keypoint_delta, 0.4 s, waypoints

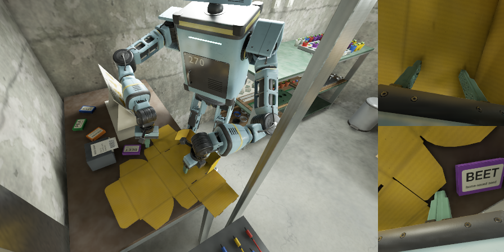R -207 705 589, -13 99 1, -98 -13 -14, 0. L 31 702 459, -13 98 17, 80 0 59, 78. Base. Camera 719, 1 69 72, 100 -2 0

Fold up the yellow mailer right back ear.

R504493495500501499500501499 L501512501501500501501500501 B500500500
